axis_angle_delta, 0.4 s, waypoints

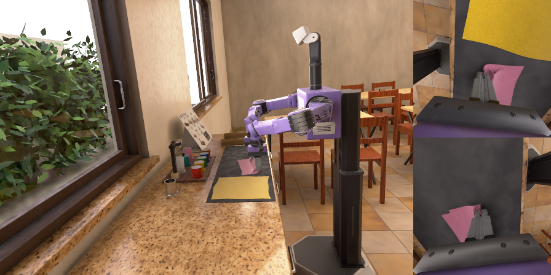R 411 42 25, 2 0 -100, -100 -1 -2, 2. L 386 234 24, 2 -1 -100, 100 1 2, 2. Base. Camera 360 1665 543, 19 -96 -23, -98 -17 -10

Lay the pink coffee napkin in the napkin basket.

right position: 4.0 -1.2 10.8; rotation: 0.00 0.37 -0.93 3.2; gripper: 0.4
left position: 7.1 -1.4 10.7; rotation: 0.07 0.42 -0.90 2.9; gripper: 0.0
base: 0.0 0.0 0.0
